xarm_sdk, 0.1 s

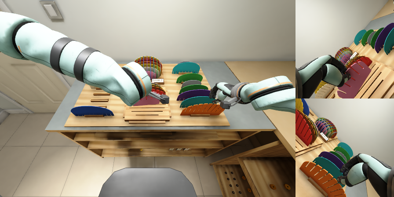R 420 -281 1010, 12 0 -99, 99 0 12, 10, tips 12 27 105, 18 50 105, 3 49 105. L 416 5 1049, 13 -4 -99, -99 10 -13, 0, tips 15 -37 101, 17 -47 104, 4 -44 102. Base. Head 0 45. Camera 135 -3 1369, 62 0 -78, 0 -100 0
right.set_servo_cartesian([420.1, -280.6, 1010.3, 173.1, -0.2, 90.2])
right.set_gripper_position(109)
right.move_thumb(12.1, 26.7, 104.8)
right.move_index(17.6, 50.2, 105.3)
right.move_middle(3.5, 49.2, 105.3)
left.set_servo_cartesian([415.8, 4.7, 1048.8, -172.6, -1.5, -96.0])
left.set_gripper_position(0)
left.move_thumb(15.1, -36.7, 101.4)
left.move_index(17.4, -46.6, 103.5)
left.move_middle(4.3, -44.2, 101.6)
base.move(0.0, 0.0, 0.0)
head.move(0.0, 44.5)

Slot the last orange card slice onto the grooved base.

right.set_servo_cartesian([420.2, -279.8, 1010.6, 173.1, -0.3, 90.3])
right.set_gripper_position(103)
right.move_thumb(12.2, 27.5, 104.2)
right.move_index(17.7, 49.9, 105.5)
right.move_middle(3.5, 49.2, 105.1)
left.set_servo_cartesian([415.2, 0.4, 1014.3, -172.0, -2.3, -96.7])
left.move_thumb(16.3, -50.1, 95.0)
left.move_index(17.3, -39.0, 100.5)
left.move_middle(4.2, -38.5, 98.4)
base.move(0.1, 0.0, 0.0)
head.move(0.0, 44.4)
